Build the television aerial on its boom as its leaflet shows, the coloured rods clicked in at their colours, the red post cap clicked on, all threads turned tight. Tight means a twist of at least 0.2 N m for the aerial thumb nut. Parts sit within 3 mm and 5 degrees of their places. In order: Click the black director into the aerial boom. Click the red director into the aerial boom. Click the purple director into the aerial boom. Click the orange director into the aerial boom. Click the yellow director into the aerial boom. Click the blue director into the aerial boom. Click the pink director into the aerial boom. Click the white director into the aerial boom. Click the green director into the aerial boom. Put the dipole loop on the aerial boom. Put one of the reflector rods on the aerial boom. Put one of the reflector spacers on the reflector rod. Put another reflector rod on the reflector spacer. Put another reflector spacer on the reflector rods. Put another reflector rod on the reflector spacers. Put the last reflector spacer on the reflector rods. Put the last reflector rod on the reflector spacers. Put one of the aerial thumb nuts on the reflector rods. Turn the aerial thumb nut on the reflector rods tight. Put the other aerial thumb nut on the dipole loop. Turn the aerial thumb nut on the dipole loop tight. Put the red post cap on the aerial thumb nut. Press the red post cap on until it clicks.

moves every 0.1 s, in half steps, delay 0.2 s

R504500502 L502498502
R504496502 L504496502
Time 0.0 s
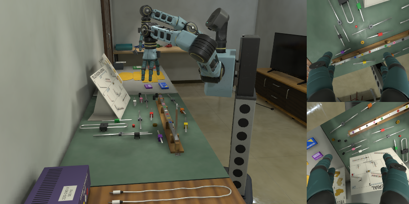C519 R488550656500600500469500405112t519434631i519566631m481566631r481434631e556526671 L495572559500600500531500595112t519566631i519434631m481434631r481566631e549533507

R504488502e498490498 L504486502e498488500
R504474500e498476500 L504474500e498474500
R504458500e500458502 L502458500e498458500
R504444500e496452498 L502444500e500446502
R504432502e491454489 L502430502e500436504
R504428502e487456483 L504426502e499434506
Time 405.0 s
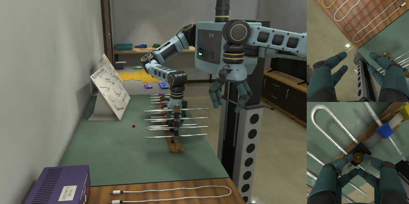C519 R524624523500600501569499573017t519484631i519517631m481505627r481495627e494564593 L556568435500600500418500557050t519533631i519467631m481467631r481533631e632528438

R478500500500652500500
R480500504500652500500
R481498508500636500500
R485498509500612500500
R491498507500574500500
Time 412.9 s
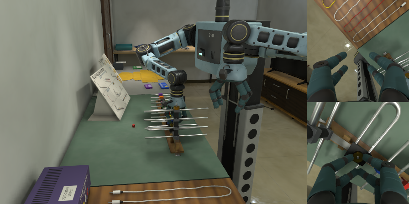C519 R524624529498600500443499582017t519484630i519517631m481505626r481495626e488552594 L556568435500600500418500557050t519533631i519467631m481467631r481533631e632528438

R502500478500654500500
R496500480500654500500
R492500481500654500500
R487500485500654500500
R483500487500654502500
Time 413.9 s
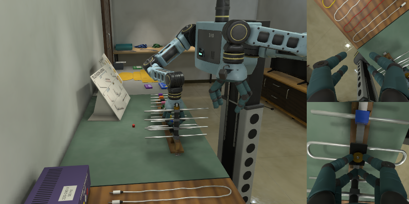C519 R521624522500600502600499509017t519484630i519517631m481505626r481495626e498569593 L556568435500600500418500557050t519533631i519467631m481467631r481533631e632528438

R485498509500612502500
R491498507500574502500e509512511
R496498506
R500500504498518500500
R500500502
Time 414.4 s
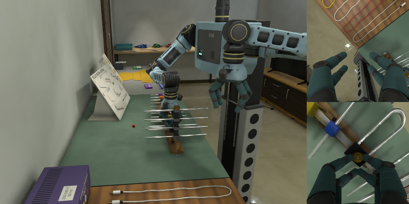C519 R517624523501600502577500436017t519484630i519517631m481505626r481495626e502575596 L557568435500600500418500557050t519533631i519467631m481467631r481533631e632528438

hold
R502498502500500500500
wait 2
Rt500516494i500475488m500486493r500514493
Rt500507498i500489496m500494497r500506497
Rt500499500i500501500m500501500r500499500
Rt500497500i500503500m500503500r500497500
Rt500496500i500504500m500504500r500496500
R500500502
hold
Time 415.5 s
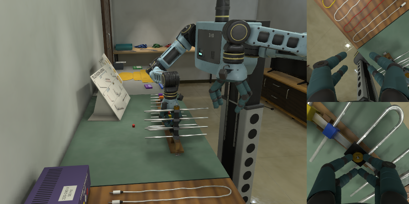C519 R517624523502600501574500432021t519481631i519519631m481507627r481493627e502575597 L557568435500600500418500557050t519533631i519467631m481467631r481533631e632528438

R500500502m500508502r500492502
R502500502500498500500t500499500m500510503r500490503
R504500500500480502500i500501500m500510503r500490503
R508498497500454502500
R512498495500416502500
R518498496500384500500m500502501r500498501
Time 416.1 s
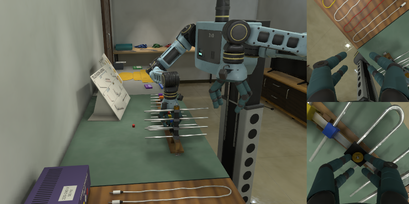C519 R517624523502600501575500434027t519478631i519522631m481518629r481482629e502575597 L557568435500600500418500557050t519533631i519467631m481467631r481533631e632528438

R522500498500362500500
R526498500500352500500
R526498506500348500500r500499500
R523498510500348500500m500501500
R521500516500348500500r500499500
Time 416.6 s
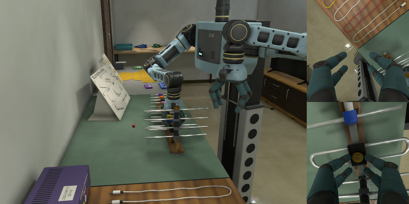C519 R521624521500600502600500502028t519478631i519522631m481522631r481478631e498569594 L556568435500600500418500557050t519533631i519467631m481467631r481533631e632528438

R518500520500348500500
R514500523500346500500
R510498525500346500500
R506498527500346500500
R500498526500346500500
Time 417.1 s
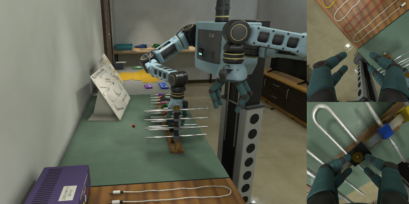C519 R524624524498600501550500587028t519478631i519522631m481523631r481478631e493561592 L557568435500600500418500557050t519533631i519467631m481467631r481533631e632528438

R496498526502346500500
R490498525502346500500
R486498523502346500500
R482500519500348498500
R481500514500348498500
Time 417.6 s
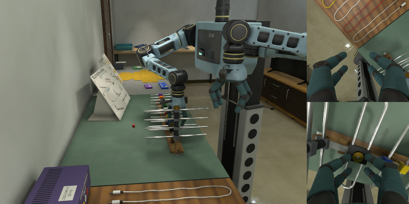C519 R524624528498600499450500586028t519478631i519522631m481523631r481478631e488552594 L556568435500600500418500557050t519533631i519467631m481467631r481533631e632528438

R479500510500346500500
R476498504500346500500
R476498500500346500500
R476498494500346500500
R479498490500346500500
